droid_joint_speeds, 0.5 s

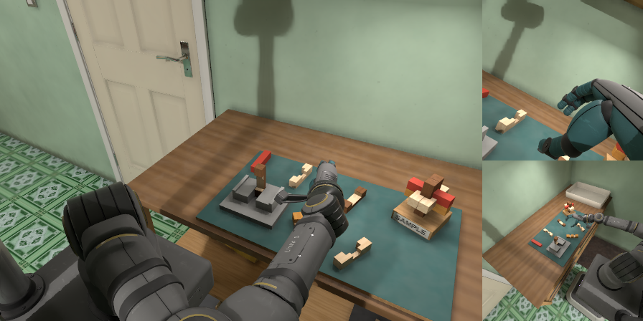R joints 118 89 81 119 143 -18 141, 457 -199 968, 51 38 -77, 85 -6 53, 47, tips 13 9 105, 18 69 105, 4 69 105. Torso joints 576. Base. Camera -135 -377 1462, 68 44 -58, 52 -85 -4

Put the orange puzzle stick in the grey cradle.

[0.24, -0.19, -0.23, 0.26, 0.24, 0.37, 0.32, 0.42, 0.000, 0.000, 0.000, 0.000, 0.000, 0.000, 0.000, 0.000, 0.000, -0.009, 0.000, 0.000, 0.000]
